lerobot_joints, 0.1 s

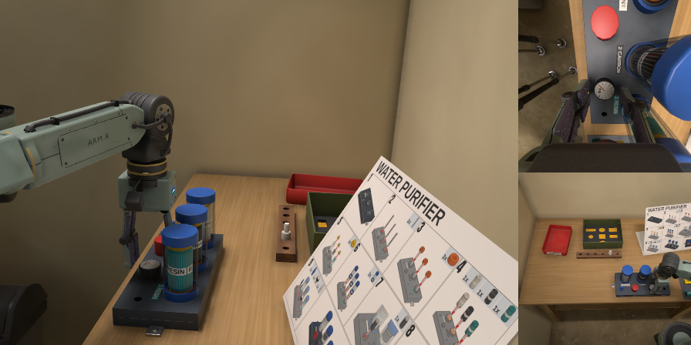R joints 89 100 -71 139 111 -94 -23, 510 -89 75, 0 1 -100, 97 -26 0, 50. Torso joints 608. Base. Camera 530 -863 459, 20 94 -29, 98 -20 4
{"j1.pos": 89.4, "j2.pos": 99.5, "j3.pos": -70.9, "j4.pos": 138.8, "j5.pos": 111.2, "j6.pos": -94.5, "j7.pos": -23.3, "grip.pos": 42, "t1.pos": 607.9, "forward.pos": 0.0, "left.pos": 0.0, "turn_left.pos": 0.0}

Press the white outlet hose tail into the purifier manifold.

{"j1.pos": 89.2, "j2.pos": 102.8, "j3.pos": -64.7, "j4.pos": 135.4, "j5.pos": 117.7, "j6.pos": -97.3, "j7.pos": -24.2, "grip.pos": 42, "t1.pos": 608.0, "forward.pos": 0.1, "left.pos": 0.1, "turn_left.pos": 0.0}
